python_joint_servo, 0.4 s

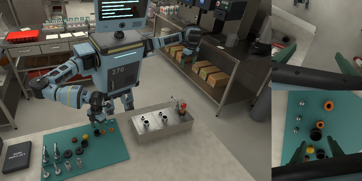R joints 94 70 -96 127 74 -87 125, 355 -344 71, 5 -13 -99, 92 38 0, 58. L joints 132 75 -96 117 -71 108 -135, 342 383 296, 0 0 -100, 0 100 0, 110. Torso joints 503. Base. Camera 1089 -547 906, -67 44 -60, 54 84 2
right.servo_j([1.647, 1.230, -1.668, 2.215, 1.297, -1.512, 2.189])
right.gripper.move(0.058)
left.servo_j([2.312, 1.315, -1.675, 2.047, -1.242, 1.882, -2.362])
left.gripper.move(0.110)
torso.move(0.503)
base.move(0.000, 0.000, 0.000)

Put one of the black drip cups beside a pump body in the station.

right.servo_j([1.631, 1.230, -1.674, 2.207, 1.283, -1.496, 2.187])
right.gripper.move(0.052)
